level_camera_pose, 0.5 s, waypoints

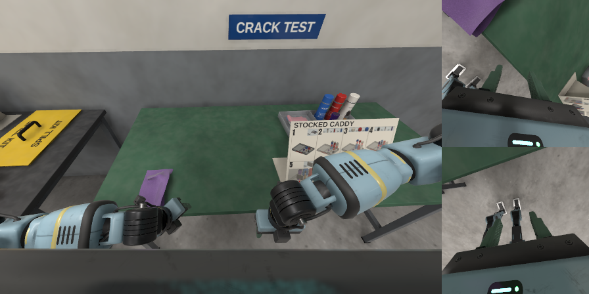R 148 539 162, 0 100 1, 100 0 1, 58. L -136 568 236, 21 85 48, 72 -47 51, 54. Base. Head 0 46. Camera 642, 0 72 70, 100 0 0
R537635290500600501600500501058 L466642309521585548572453551054 B500500500 E500500

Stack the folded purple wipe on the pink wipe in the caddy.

L453643303516568572541429558060 E499500
